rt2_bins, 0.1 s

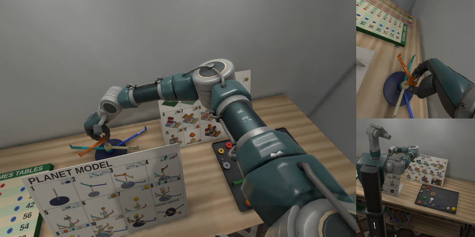R 600 90 128, -5 1 -100, 53 85 -1, 23, tips 14 27 124, 23 65 125, 6 64 125, -10 43 56, -22 42 51. Base. Head -24 50. Camera 125 -33 705, 59 -26 -77, -41 -91 0

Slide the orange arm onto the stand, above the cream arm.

0 128 128 119 131 133 128 234 128 128 128 128 128 128 128 128 128 128 128 128 128 128 128 128 128 128 128 128
